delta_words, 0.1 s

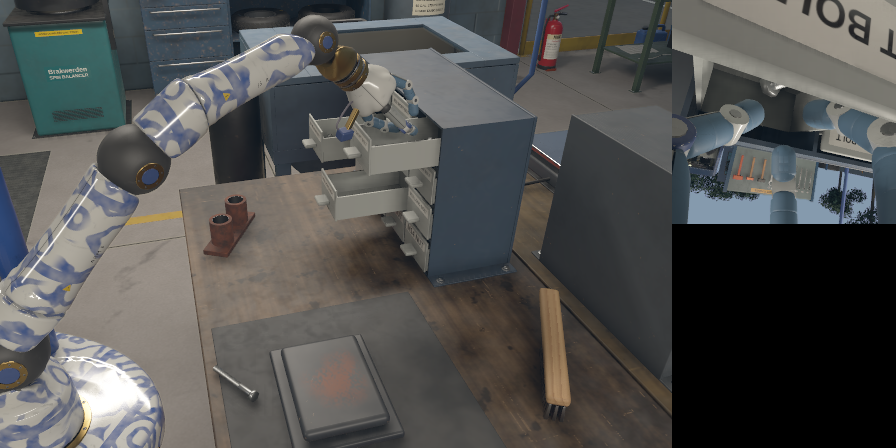R 127 414 1013, 64 68 37, -32 -20 93, 31, tips 0 -24 146, 20 11 146, -21 12 147. Camera 729, 0 53 85, 100 0 0

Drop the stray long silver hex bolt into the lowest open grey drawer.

R left 17 up 26 near 5 tipaway 0 open 1t500500500i500500500m500500500
